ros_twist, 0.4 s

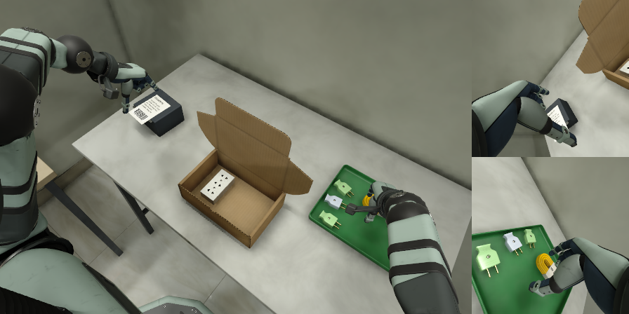R 640 -255 87, 0 0 -100, 95 32 0, 41, tips 13 3 105, 13 76 105, 5 37 62, -9 34 55. L 457 326 252, 0 0 -100, -100 0 0, 61, tips 13 11 103, 13 -89 104, 5 -37 62, -8 -34 55. Base. Camera 174 -203 769, 45 36 -81, 62 -78 -1

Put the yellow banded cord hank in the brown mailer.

right_twist: {linear: {x: 0.159, y: -0.088, z: -0.023}, angular: {x: 0.01, y: -0.01, z: -0.49}}
right_gripper: {position: 0.041}
right_thumb: {thumb_x: 0.000, thumb_y: 0.000, thumb_z: 0.000}
right_index: {index_x: 0.000, index_y: 0.000, index_z: 0.000}
right_middle: {middle_x: 0.000, middle_y: 0.000, middle_z: 0.000}
right_ring: {ring_x: 0.000, ring_y: 0.000, ring_z: 0.000}
left_twist: {linear: {x: 0.000, y: 0.000, z: 0.000}, angular: {x: 0.00, y: 0.00, z: 0.00}}
left_gripper: {position: 0.061}
left_thumb: {thumb_x: 0.000, thumb_y: 0.000, thumb_z: 0.000}
left_index: {index_x: 0.000, index_y: 0.000, index_z: 0.000}
left_middle: {middle_x: 0.000, middle_y: 0.000, middle_z: 0.000}
left_ring: {ring_x: 0.000, ring_y: 0.000, ring_z: 0.000}
cmd_vel: {linear: {x: 0.000, y: 0.000}, angular: {z: 0.000}}
